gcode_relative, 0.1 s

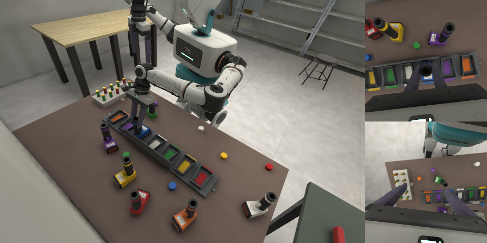R 349 -130 323, 0 0 -100, 0 100 0, 128. L 527 107 123, 27 6 -96, 24 -97 0, 33. Base. Camera 779 674 747, -50 -51 -70, -77 63 9

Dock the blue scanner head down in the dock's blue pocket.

T2 G91 G1 X-0.1 Y0.0 Z-0.5 A0.2 B-0.1 C0.0 S56.3
